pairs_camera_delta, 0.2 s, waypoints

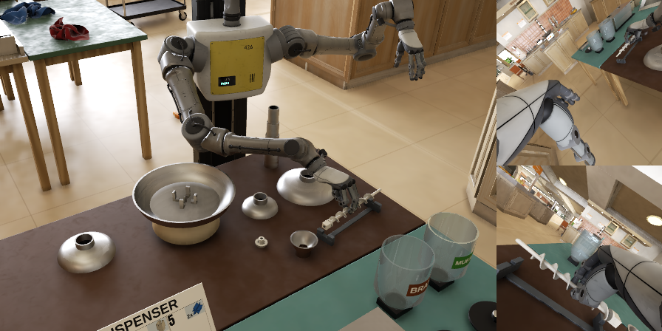R 311 130 1551, 32 92 21, 64 -5 -77, 4, tips 16 37 134, 25 59 135, 7 56 136, -10 44 63. L 587 -357 1905, -2 84 55, -35 -52 78, 104, tips 9 10 133, 25 -112 135, 7 -113 135, -11 -113 131. Base. Camera 1022, 2 -84 -55

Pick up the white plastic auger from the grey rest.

R: position x=+1 y=-15 z=-10 grip=-4 thumb thumb_x=+1 thumb_y=+9 thumb_z=-2 index index_x=-1 index_y=-4 index_z=-1 middle middle_x=-1 middle_y=-5 middle_z=-3 ring ring_x=+0 ring_y=+1 ring_z=-2 | L: position x=+0 y=+0 z=+0 rotation rx=+0.0 ry=+0.0 rz=-0.1 | base forward=+0 left=+0 turn_left=+0.0
